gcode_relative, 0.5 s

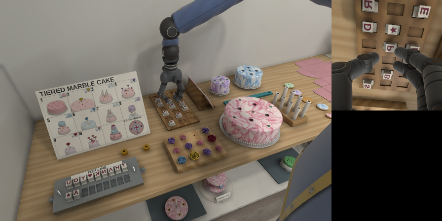R 730 -448 929, 0 0 -100, -53 -85 0, 27, tips 0 -26 177, 15 24 178, -15 24 178. Camera 244 271 1563, 46 -62 -64, -82 -57 -3

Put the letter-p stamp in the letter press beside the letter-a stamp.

G91 G1 X3.7 Y-11.1 Z-12.4
